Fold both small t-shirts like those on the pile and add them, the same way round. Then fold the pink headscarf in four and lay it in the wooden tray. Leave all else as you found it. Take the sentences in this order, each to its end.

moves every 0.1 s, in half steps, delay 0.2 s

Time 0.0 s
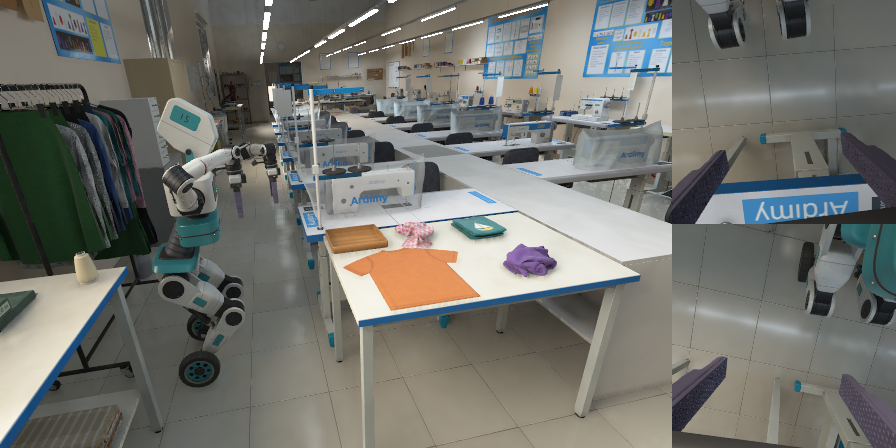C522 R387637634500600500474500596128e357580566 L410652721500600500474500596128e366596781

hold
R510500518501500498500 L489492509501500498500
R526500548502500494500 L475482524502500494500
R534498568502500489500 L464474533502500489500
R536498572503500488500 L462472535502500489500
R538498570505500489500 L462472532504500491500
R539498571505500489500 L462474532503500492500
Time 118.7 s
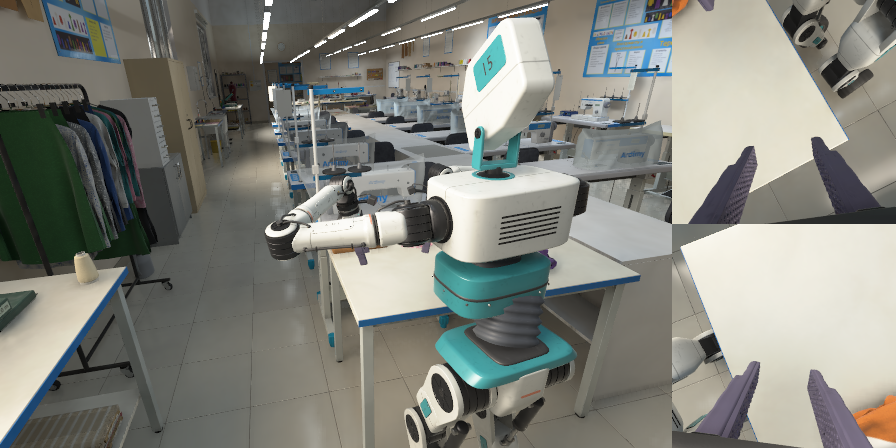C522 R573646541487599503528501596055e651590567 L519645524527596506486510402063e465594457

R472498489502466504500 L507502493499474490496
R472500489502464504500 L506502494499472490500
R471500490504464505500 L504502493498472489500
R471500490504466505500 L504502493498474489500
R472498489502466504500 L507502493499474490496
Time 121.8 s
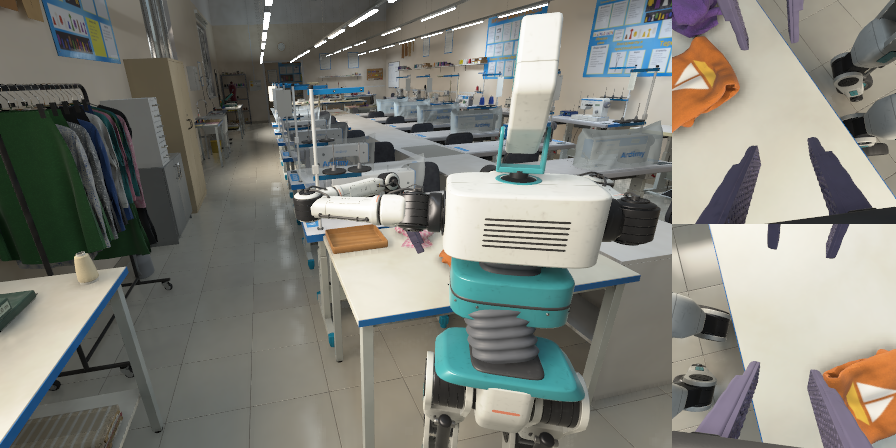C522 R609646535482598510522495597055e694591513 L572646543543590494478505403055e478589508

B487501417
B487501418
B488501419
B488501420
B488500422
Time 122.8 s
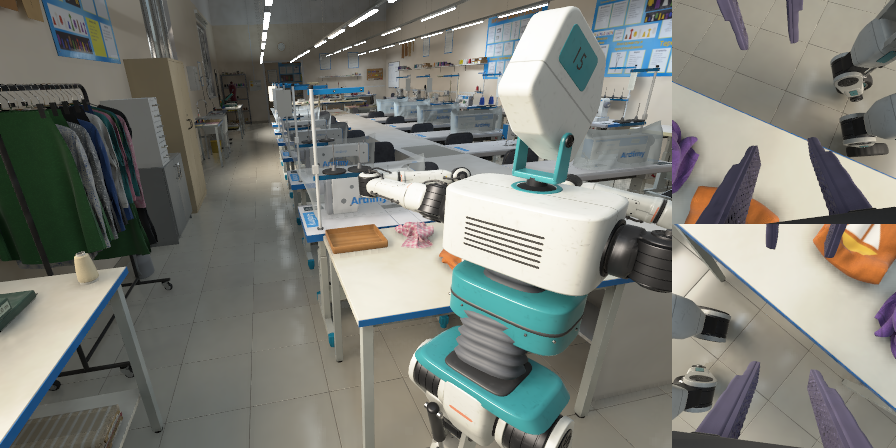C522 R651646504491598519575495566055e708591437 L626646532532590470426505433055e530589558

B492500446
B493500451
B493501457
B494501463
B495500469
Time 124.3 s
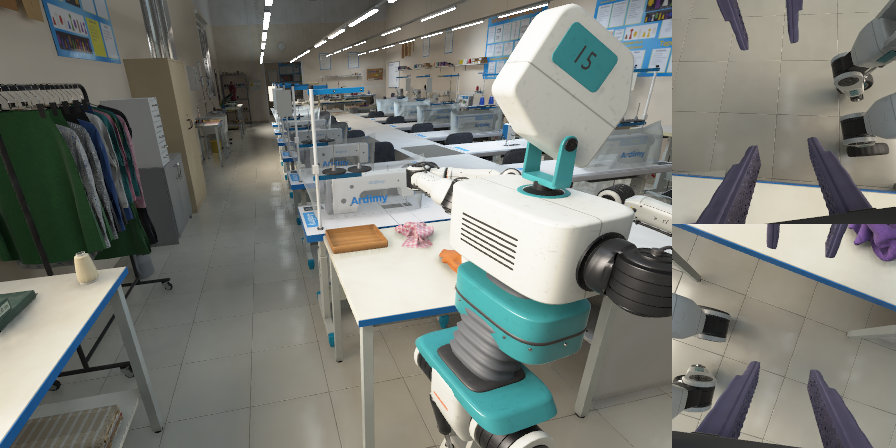C522 R670646480497598521592494538055e702591398 L656646515521590462408505462055e573589571

B560500501
B563500501
B565500501
B564500500
B561500500
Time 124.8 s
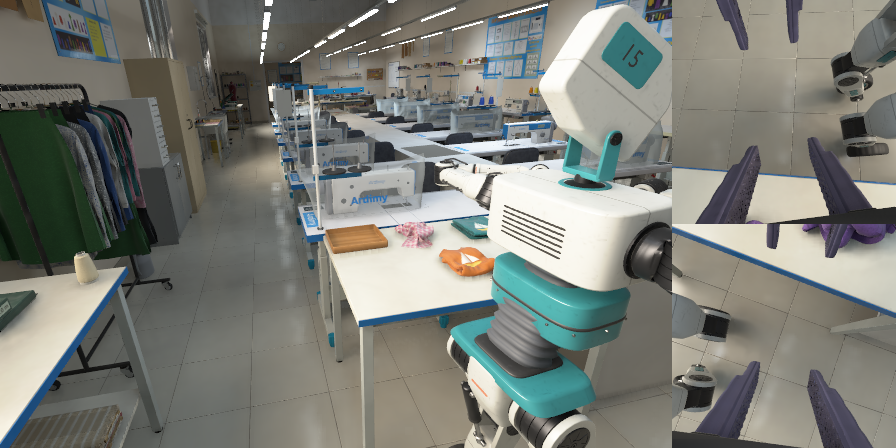C522 R696646489497598521592494538055e731591408 L681646523521590462408505461055e602589581

B556500500
B550500501
B543500501
B533500500
B522500500
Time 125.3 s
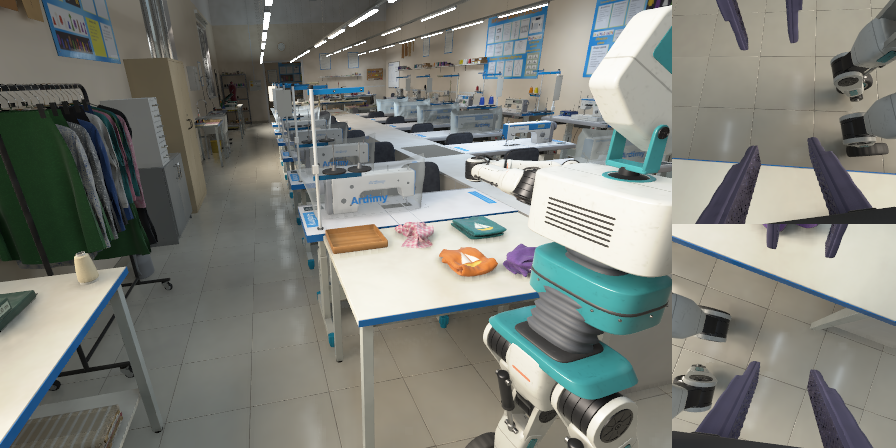C522 R728646500497598521592495538055e762591419 L713646535521590461408505461055e633589591

B511500500
B503500502
B501500507
B502500515
B505500523
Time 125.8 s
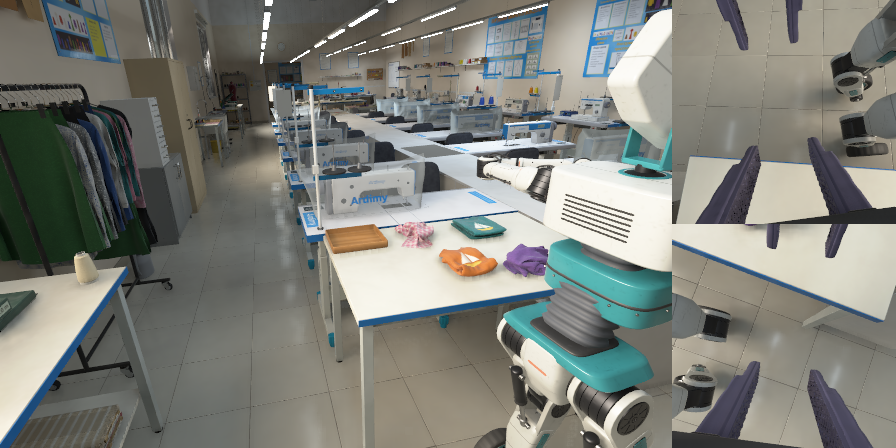C522 R740646505497598521592495539055e772591423 L726646539521590462408505461055e643589595

R499500502 B507500529
L499500502 B508500536
B509500543
B511501549
B512501554
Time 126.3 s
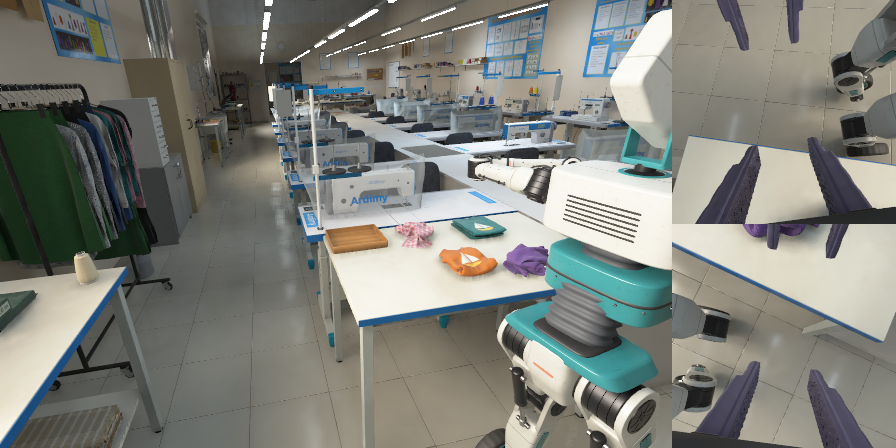C522 R738646512495598520588495547055e777591434 L720646545524590464412505453055e632589593

B513501560
R499500502 L498500499500498500500 B513500565
B514501569
B515501573
B516501576
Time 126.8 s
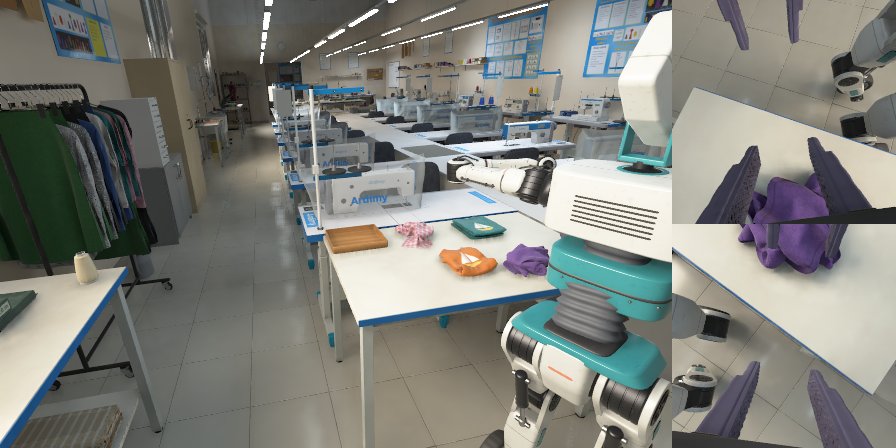C522 R730646530491598519576495565055e785591462 L705646558532590470425505434055e609589585

B517501578
B517501580
B517501582
B517502582
B517502582
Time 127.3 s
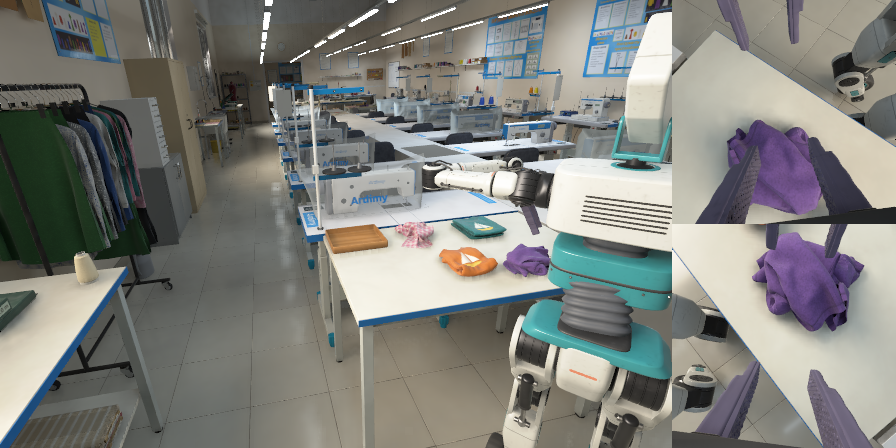C522 R714646550486598515553495584055e787591501 L682646570539590481448505415055e582589567

B517501581
B517501580
L500500500 B516501577
B515501575
B515501572
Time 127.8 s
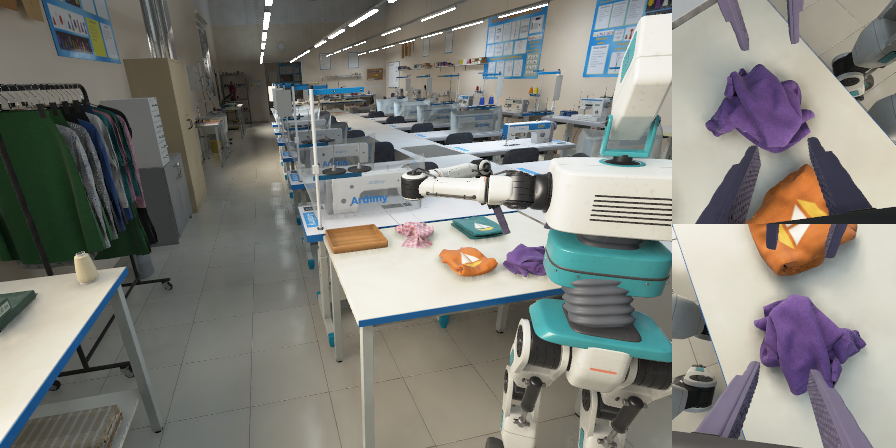C522 R691646565482598510524495597055e775591541 L655646574543590494477505403055e560589541

B514501568
B513501563
B512501558
B511500552
B510500546
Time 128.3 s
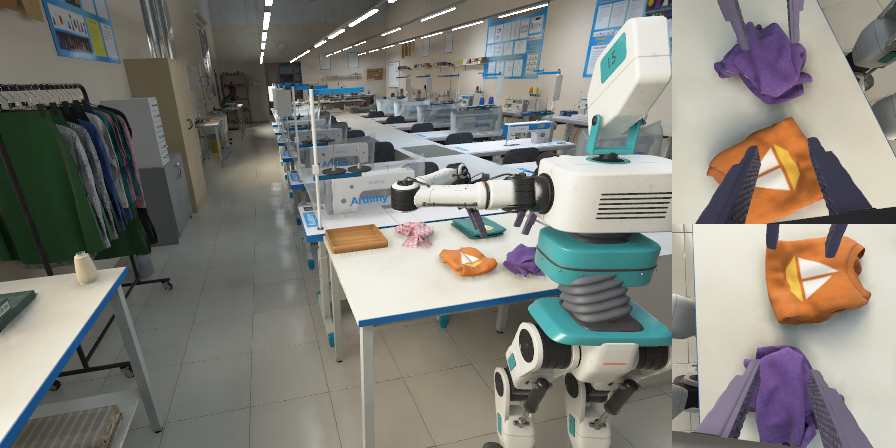C522 R668646572480598505497495600055e756591572 L631646571543590506504505400055e549589513

B509500540
B507500534
R502500501 L502500501 B505500527
B504500520
L500500500500502500500 B503500512
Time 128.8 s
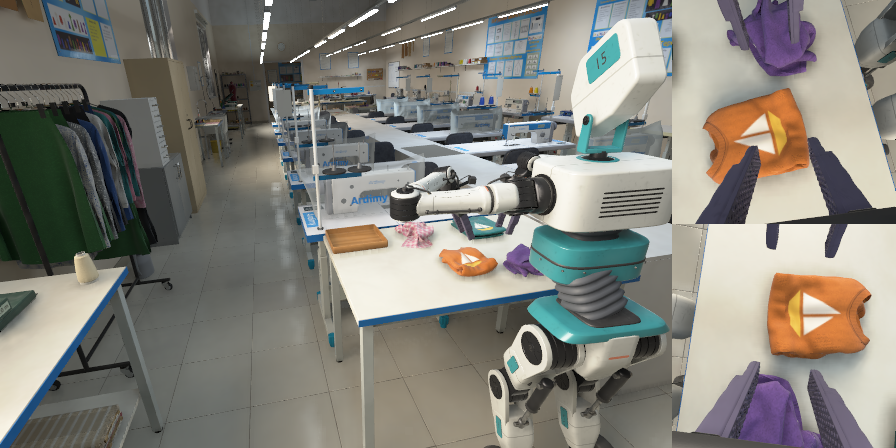C522 R653646573479598501480495598055e740591588 L617646565542590513521505402055e546589494

L500500500 B501500505
hold
hold
hold
hold
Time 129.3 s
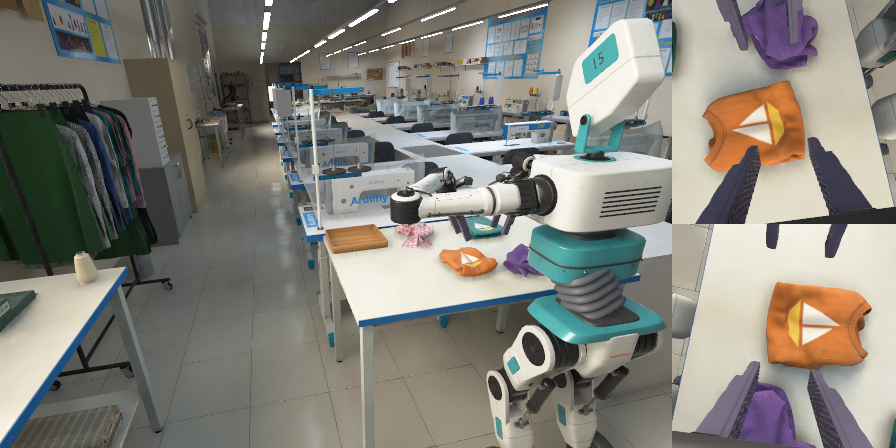C522 R650646573479598500476495597055e736591591 L614646564541590515524505403055e546589490

R492538494502498501500 L511538498502498501500
R484574492502496501500 L520576494501496503500
R482584491501494503500 L522584495501496503500
R486578493 L519576496502496504500
R492568494503496502500 L515568495504494505500
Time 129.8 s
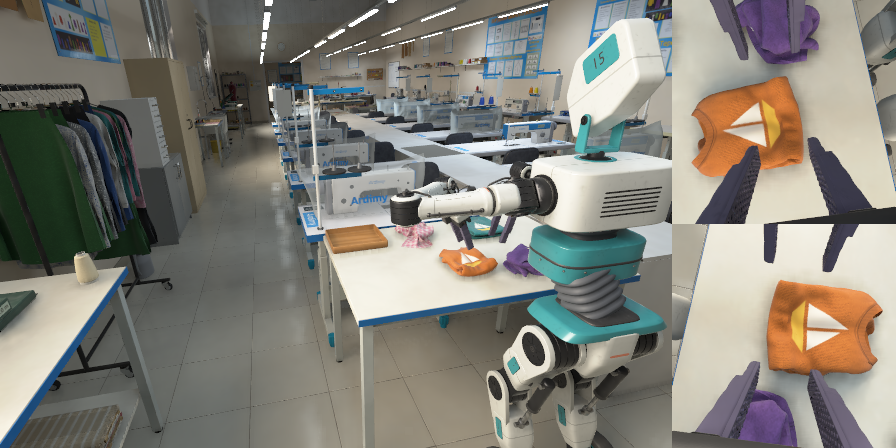C522 R648656571479598501474494596055e735595591 L617656563540590515525505403055e546591491

R492560497503496502500 L508562498
R497554498 L503554499502498501500
R498550499 L500548500
R500544500 L500544500
R500538500 L500540500
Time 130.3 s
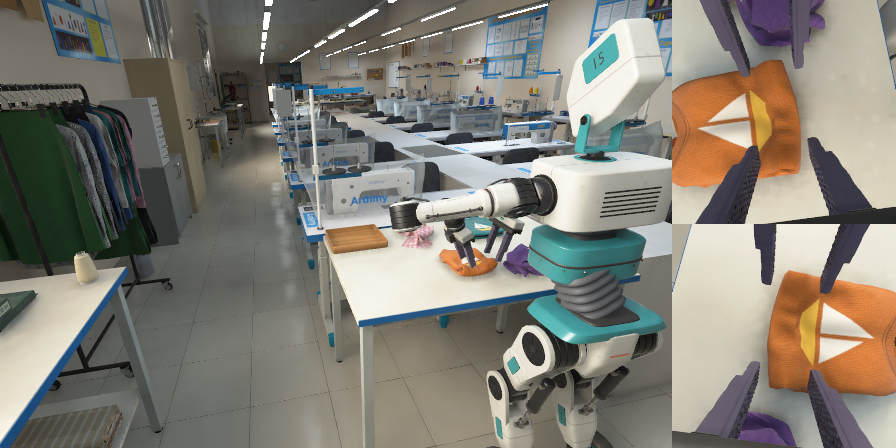C522 R646674570477597501472492596055e734605589 L619674562537591518528508404055e546596494

R500534500500498500500 L499534502
R500528500 L498528499
R500516500 L500516500
hold
hold
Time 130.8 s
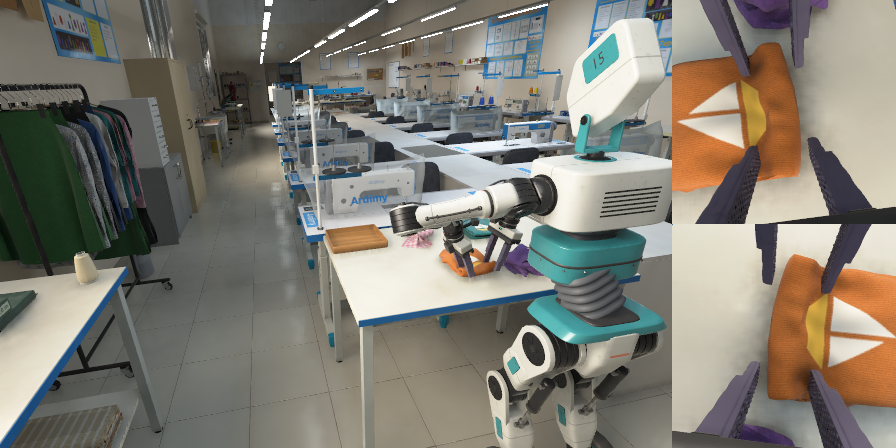C522 R646683570477597501471492595055e734610587 L619683562537591519528508404055e547600496

hold
R500500500
R500504500 L500502500
R500508500 L500504500
R500510500 L500506500
R500510500
R500508500 L500504500
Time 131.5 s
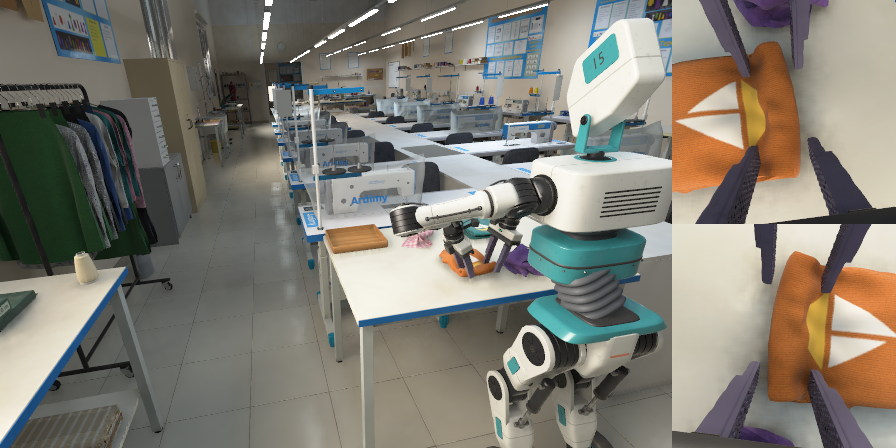C522 R646685570477597501471492595055e734611587 L620684562537591519528508404055e547601496

R501508498
R501510498
R500510500 L500502500
R500510500 L500504500
R501510498
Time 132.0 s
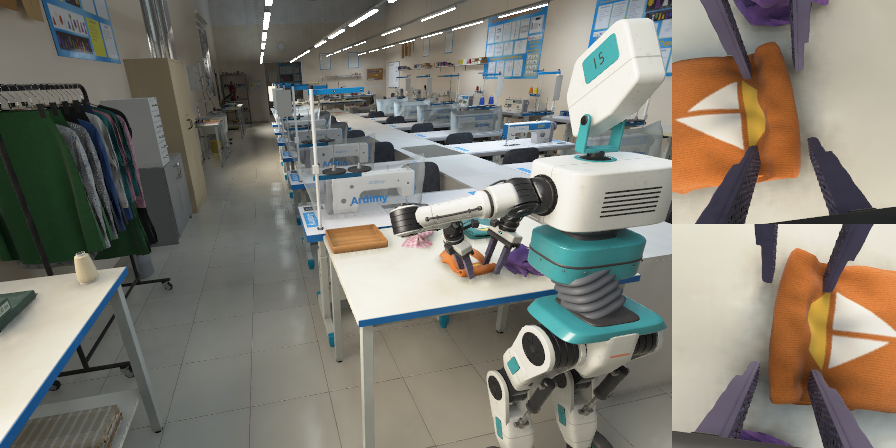C522 R646686570477597502471492595055e734612587 L620685562537591519528508404055e547601496

hold
hold
L498502499
L500504500
L500504500
L500504500
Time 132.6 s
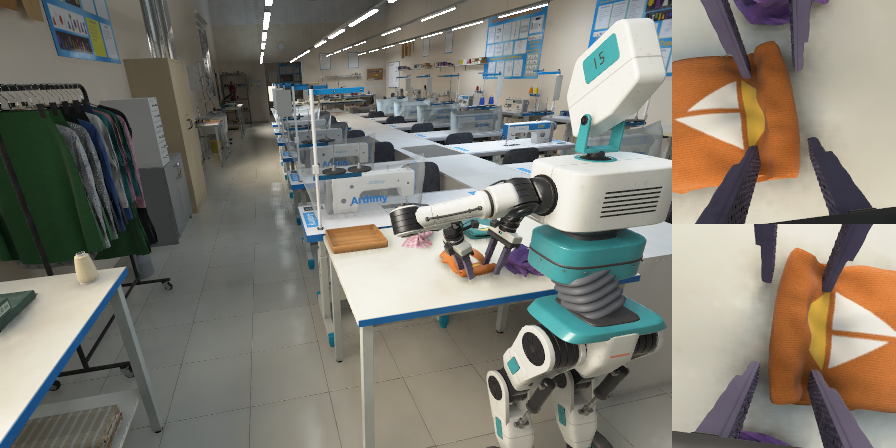C522 R646687570477597502471491595055e734612586 L619685562537591519528508404055e547601496

hold
L500504500
R503508499497500501493 L500504500500500500493
hold
L498504499497500501500
hold
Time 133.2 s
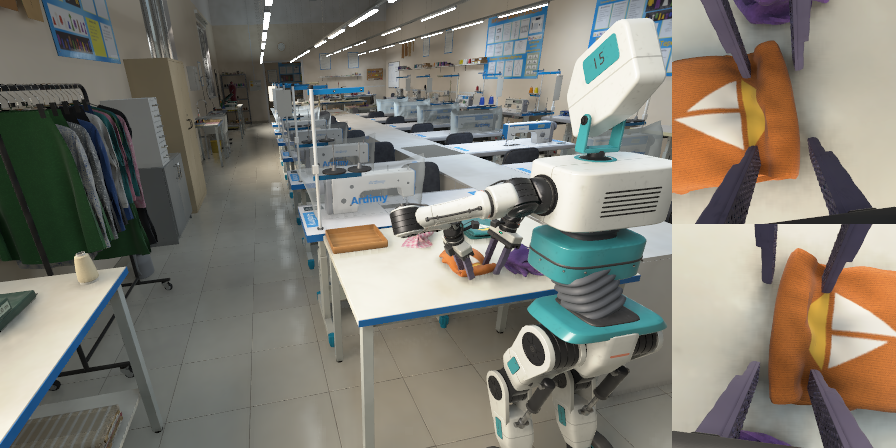C522 R646687570476597502471491595055e734612586 L620686562537591520529509405055e547601496

R501508498497500498493 L500504500498500499493
R500508500 L499504502
R502510501497500498490 L498506503497500501490
R501510503497500498490 L497504505497500501490
R501510503497500498492 L498504503497500501494
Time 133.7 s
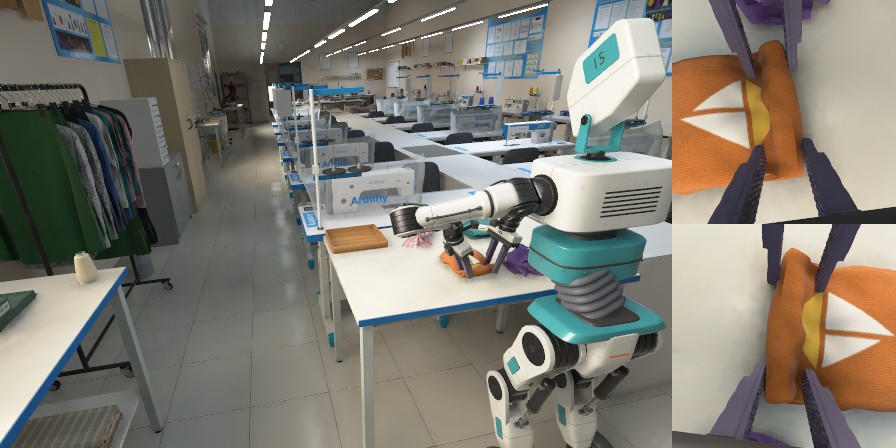C522 R645686571476597502471491595033e734612587 L619685563537591519528509405032e547601496

R501510506 L497506505
R501510506498500499493 L498506506500500500492
R501510506 L497504508
R501510506498502499492 L497506505498500499492
R500510507 L497506508
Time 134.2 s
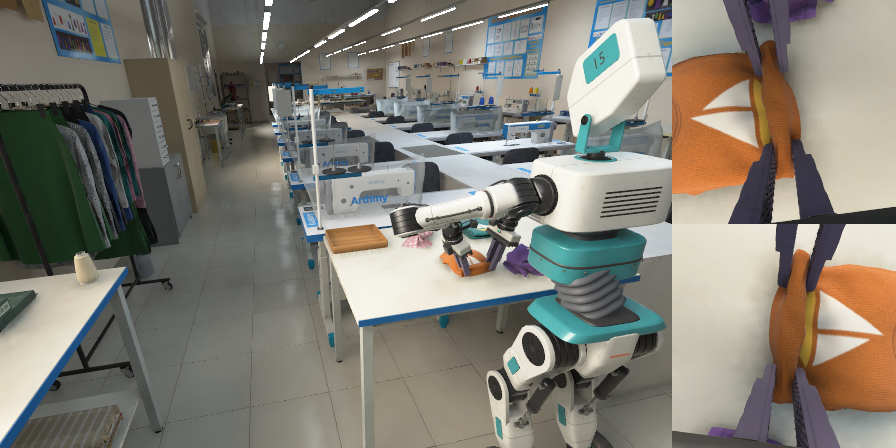C522 R645686572476597502471491595019e734612587 L619685564537591519528509405019e547602497

R502510508499500497493 L497506508499500502494
R501510510499500497493 L497506508
R501510510 L496506507
R501510510 L496508507
R502510511 L496508507
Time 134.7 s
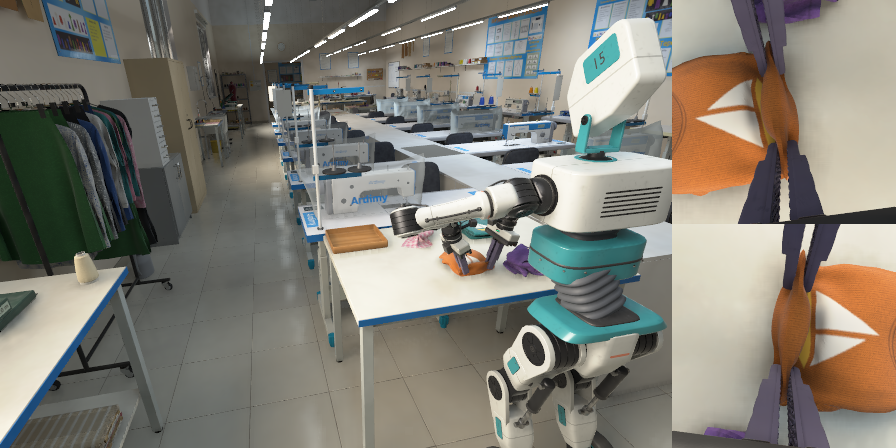C522 R644686574476597501471492595008e734611587 L619685566537591519528508404008e547603498

R502508511 L494506508
R501508510
L497508505
R501508506
hold
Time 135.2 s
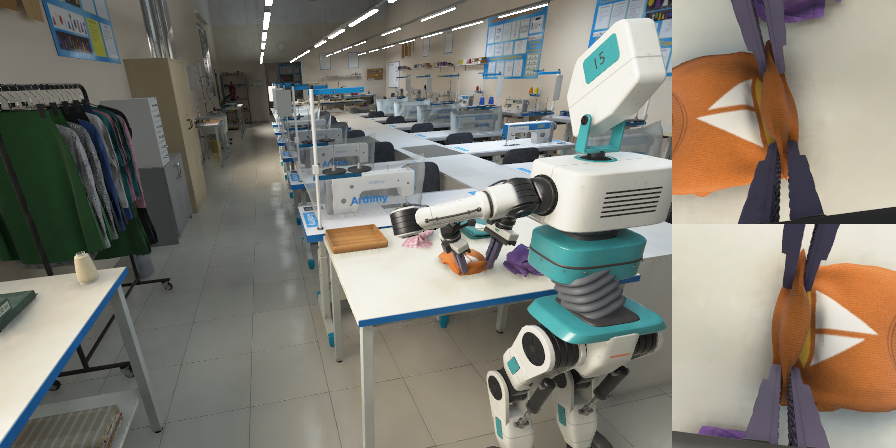C522 R644686575476597501471492595008e733611587 L618685567537591519528508404008e548603499

hold
R501478510 L494476508
R499446516 L491446513
R498430518 L492434516500498500500
R498428518 L495432516
R497430519 L495432518
R496430521 L494432520
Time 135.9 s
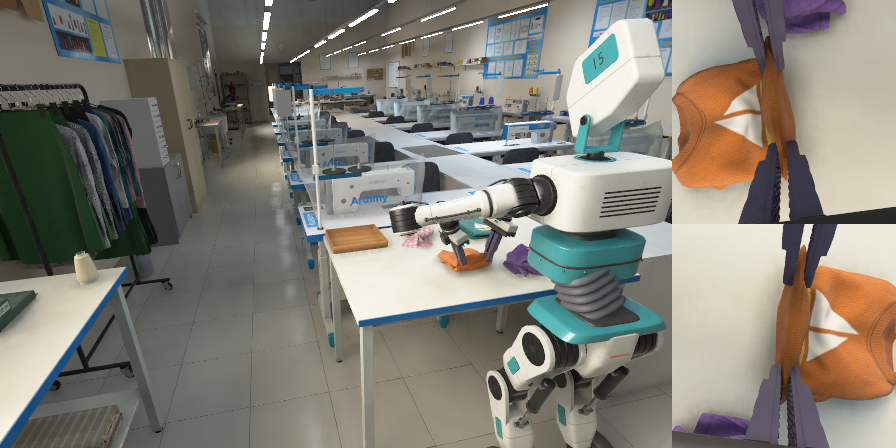C522 R644676578477597501471492595008e733606588 L617676570537591519529508405008e547600498

R495428523 L495430523
R496426524 L496426524
R497424527 L495424526
R497424529 L493424529502500501500
R498428532503500499500 L495428530
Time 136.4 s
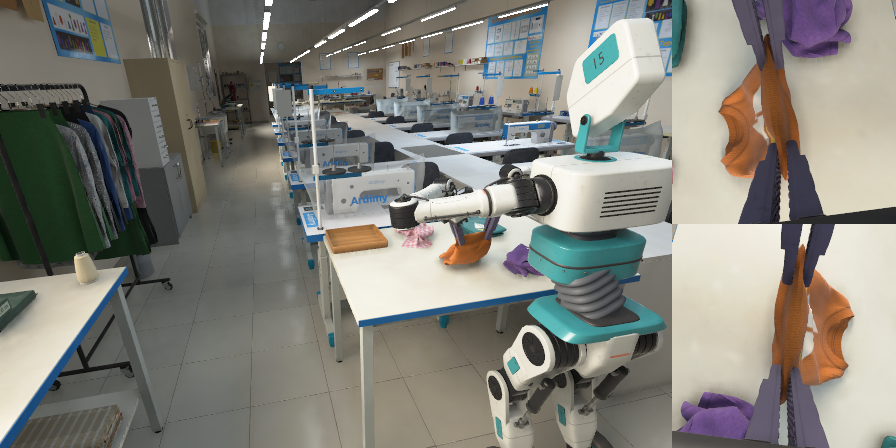C522 R643656584477597501471492595008e733596590 L616656575537591519529508405008e547597502

R497432534 L495432533
R499438535 L496438536
R500448536 L496448536502500501500
R502458537502500501500 L497458537e509490537
R507466540504502501500 L502466540502500501500
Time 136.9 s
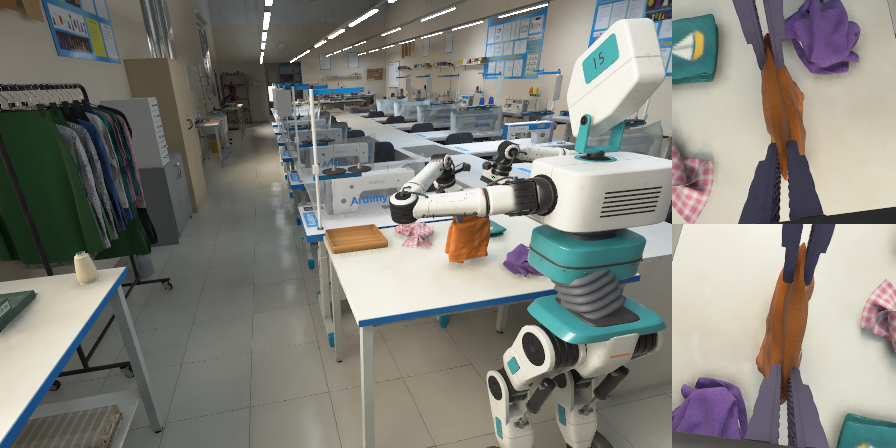C522 R642636592477597502471491595008e731585591 L614636584537591520529509405008e548596511

R516472544 L512472544503502502500
R526474548503504499500 L521476548
R537476553 L532476553502502501500
R546478554503504502500 L544478557504504501500
R554482557 L550482562
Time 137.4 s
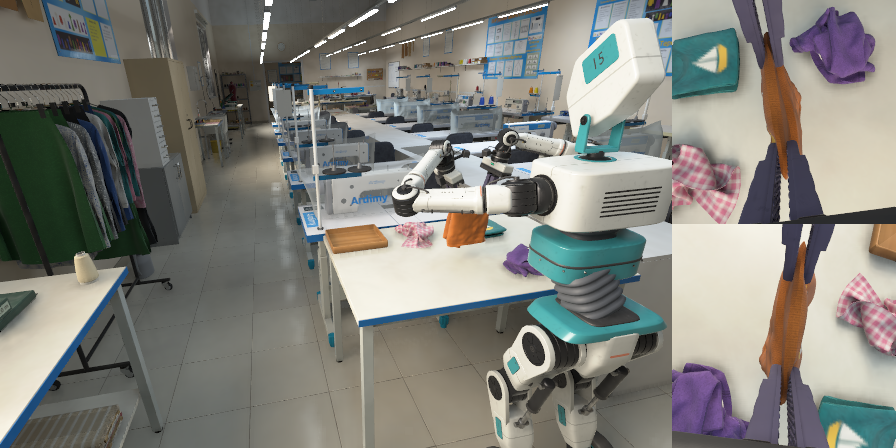C522 R645627604476597505473489596008e733580591 L617627596536591521528511405008e553594524

R559484560504502501500 L556484563503502502500
R562490562503504499500 L560490566503502502500
R561494560503504499500 L558494565504502501500
R540496538 L536498540504502501500
L511500512
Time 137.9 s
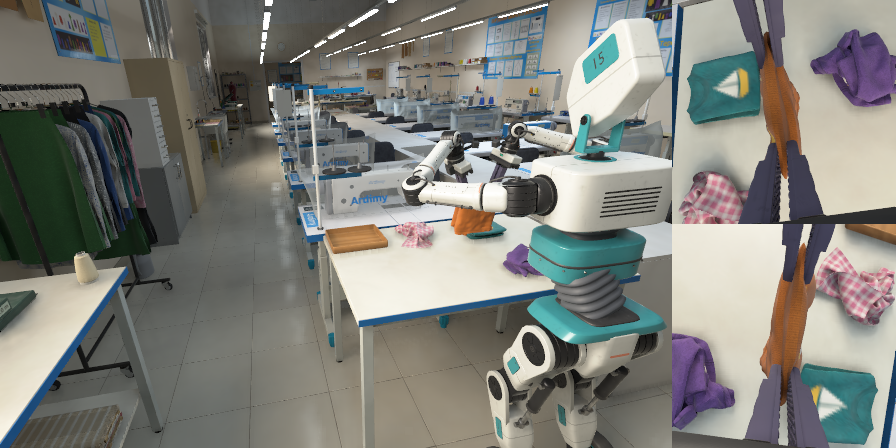C522 R657622618475597507475486596008e744579591 L629622611536591521525513404008e565592544

hold
L497500501
hold
hold
R500500500
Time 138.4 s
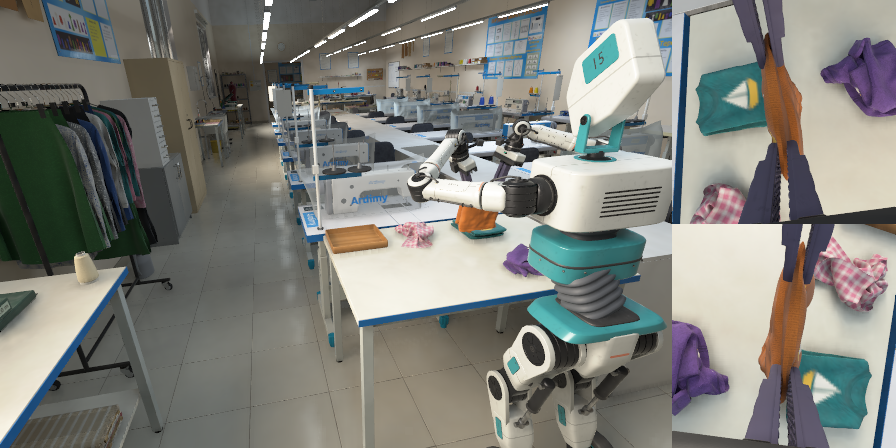C522 R664622625475597508476486596008e747579591 L636621618536590523524514404008e569592549

hold
hold
hold
hold
hold
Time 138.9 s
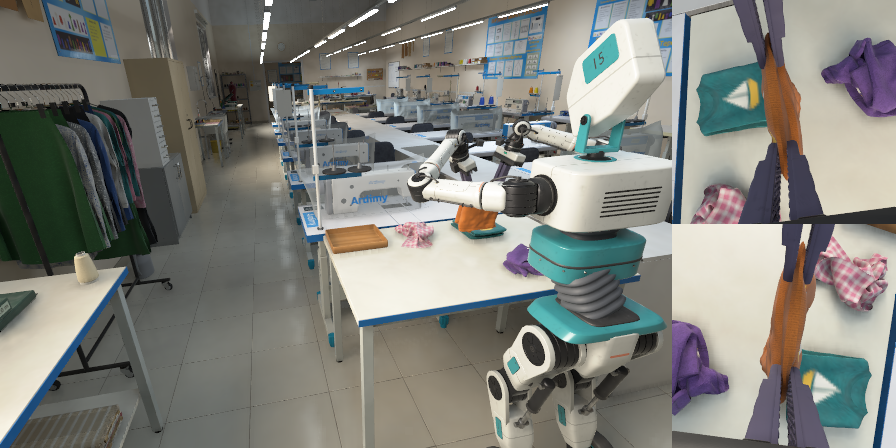C522 R664622625475597508476486596008e747579591 L636622618536590523524515404008e569592548

hold
hold
hold
hold
hold
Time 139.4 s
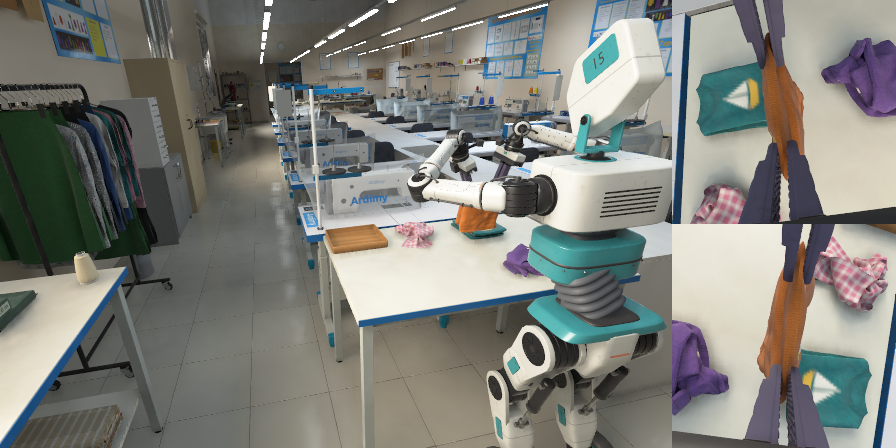C522 R664622625475597508476486596008e747579591 L636622618536590523524515404008e569592548

hold
hold
hold
hold
hold
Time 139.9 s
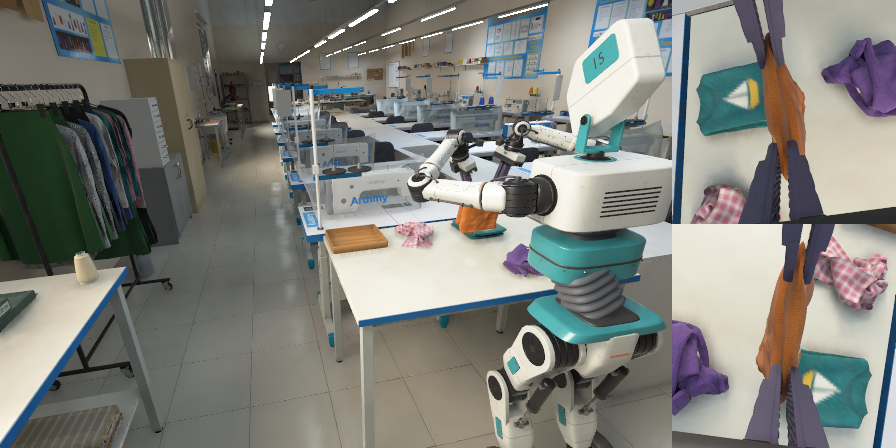C522 R664622625475597508476486596008e747579591 L636622618536590523524515404008e569592548

hold
R502500504503500499500 L499500504
R510500528507500500500 L508500527506500502500
R520498554512500503500 L521498552514500504500
R525498564516500505500 L525500564516500505500
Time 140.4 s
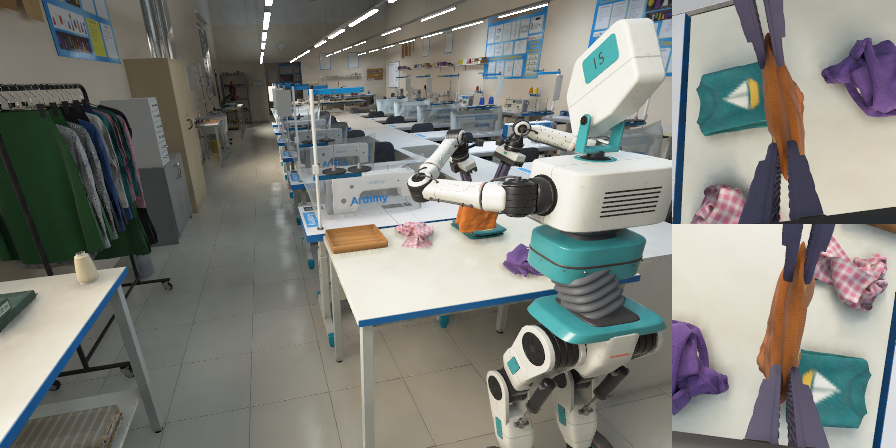C522 R664622625476597509476485596008e747579591 L636622618536590523524515404008e569592549

R524500566517500504500 L524500566517498504500
R519500565517500504500 L520500564517498504500
R518500564517500504500 L518500564517500504500
R519500565517500504500 L519500565518500505500
R518500564517500504500 L516500566518500505500
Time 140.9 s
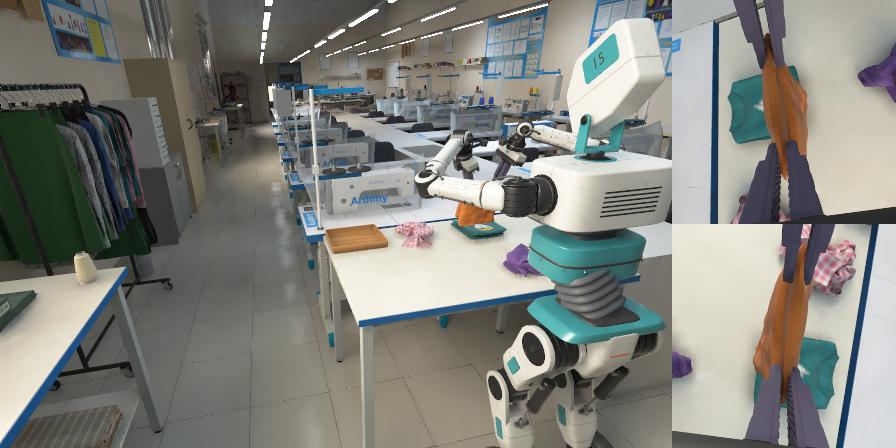C522 R669622641472594522477472593008e751579591 L642622634533588535524528407008e577591555

R515500565517500504500 L515500565517498504500
R512500565518500502500 L515500565517498504500
R510500564517500504500 L512500565518500505500
R509500563518500505500 L509500566519500503500
R508500565518500505500 L508500568519500503500
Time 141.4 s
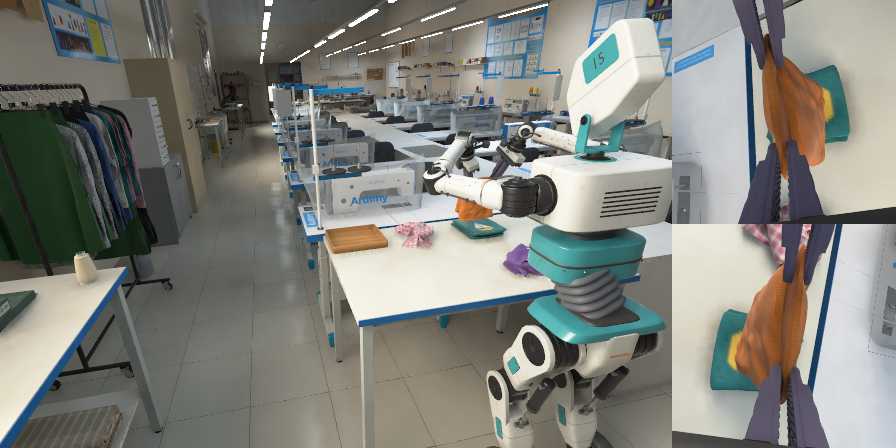C522 R674622659469588535477457588008e752581591 L646622652530583548523542412008e586590561

R506500567521500504500 L507502569520500506500
R504502574523500505500 L504504574523498505500
R502504580524500507500 L502506580526498505500
R501506582524500507500 L500508584526500508500
R500510579524500507500 L501510582526500508500
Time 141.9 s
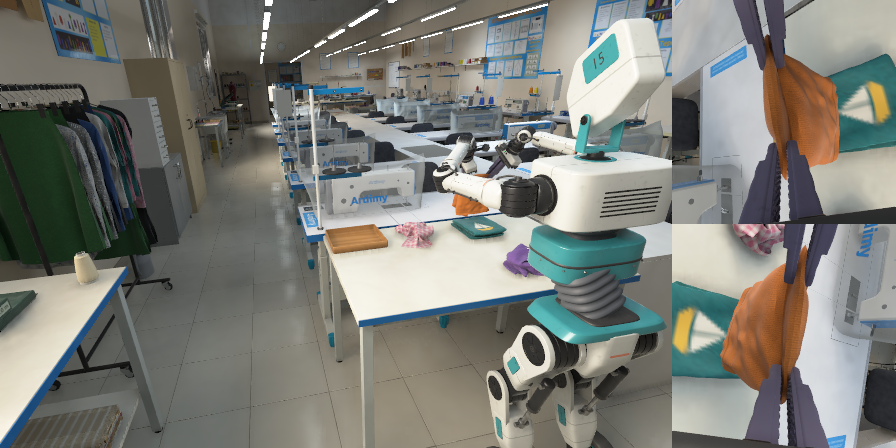C522 R675622678465579550479442579008e749584591 L648622671526574562521558421008e596591565

R500512569524502507500 L500512572526500505500
R499516557524502507500 L499516557526500505500
R497522537521500504500 L497522537523498505500
R498532518517500504500 L500532519516498505500
R498546506 L499548509508500503500
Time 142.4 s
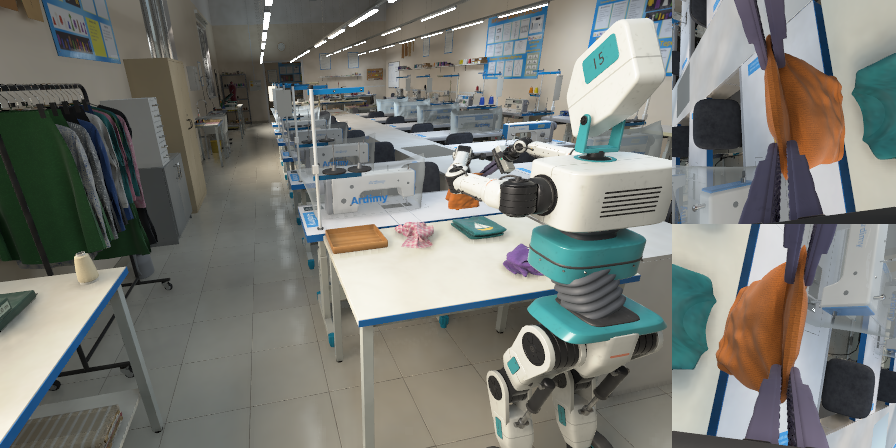C522 R676626698461565565484425564008e743589591 L648626691523560577517575436008e608593569

R500560500 L502562501
R502562489497500501500 L502562489497500498500
R505556477492500497500 L505556477492500497500
R511550462491500496500 L508550462489500498500
R512548453489500498500 L512548453489500498500
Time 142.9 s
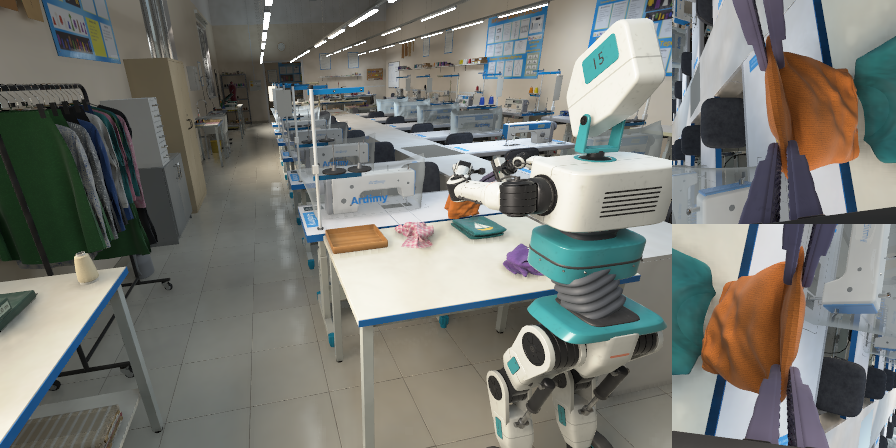C522 R675639699460560569485421560008e745598590 L648639692521556580516579440008e608601568

R514548449488500497500 L512548448489500498500
R513546451488500497500 L513548451489500498500
R512548453489500498500 L512548453488500497500
R511546454489500498500 L511546454488500497500
R511546454489500498500 L511546454489500498500
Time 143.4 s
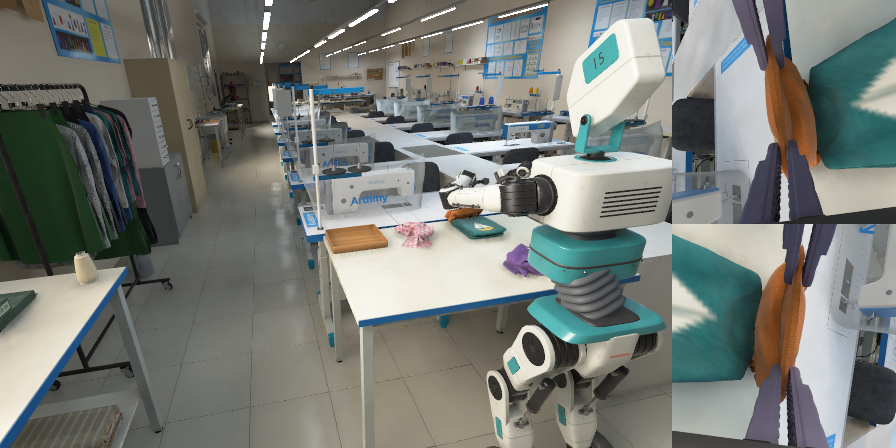C522 R679653687462568563482428567008e754602589 L651653680523563574518572433008e601608564

R513546456489500498500 L511548454489500498500
R513548456488498497500 L513548456489500498500
R512548453488498497500 L511548454488500497500
R512544453488500497500 L512544453488500497500
R514538449488500497500 L512538448488500497500
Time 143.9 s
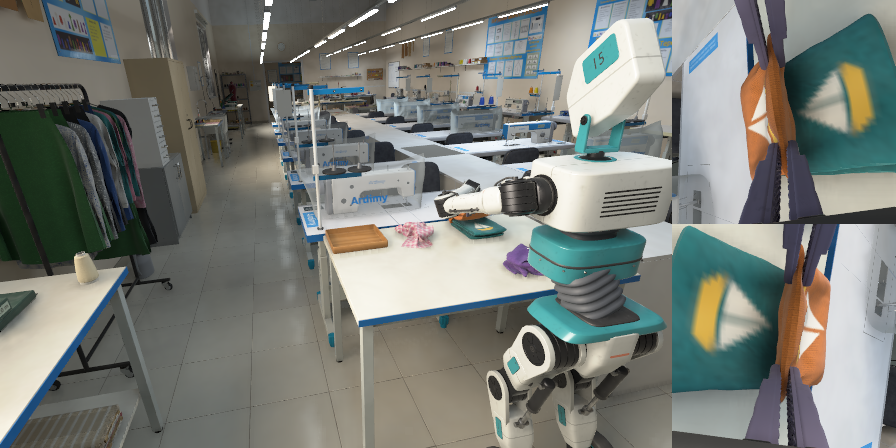C522 R682664676464574557481435573008e761606586 L654664669524569568520565427008e596614560

R515526445489500498500 L515526445489500498500
R515516445489500498500 L515516445491502499500
R510508463 L507508464494500498500
L503504485
hold
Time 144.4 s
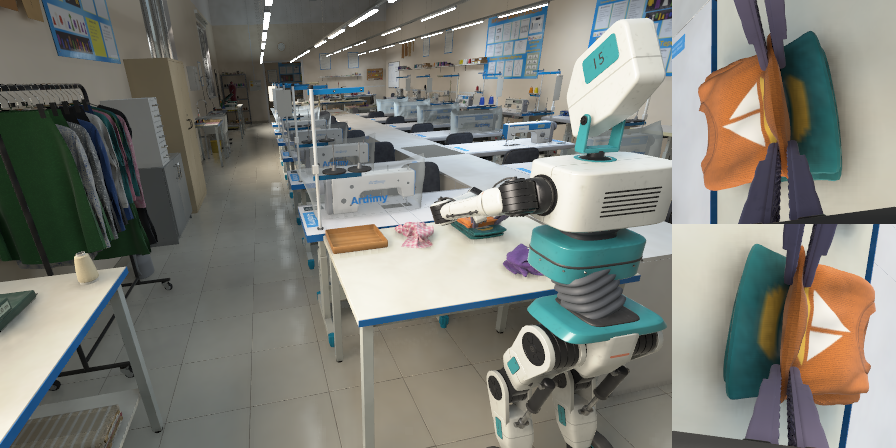C522 R686674660466581548479444580008e768609583 L658674653526575561521557420008e591618556

hold
L500502500
hold
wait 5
R501500498498500499505 L500502500496502499504
R499500497497500498511 L501502498496502499511
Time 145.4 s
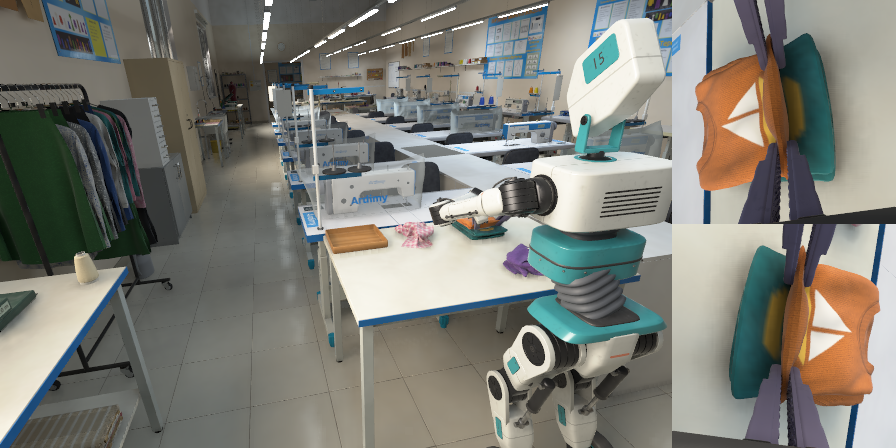C522 R686675659466581547479445581008e769609583 L659674652527576560522556420008e591619555

R501500496494500498500 L502500497496500499500
R502498494494500498520 L503500495494500498520
R502496494496500499500 L503498492493500500500
R502496494496500499512 L504498491496500499510
R503494492496500499500 L504494491496500499500
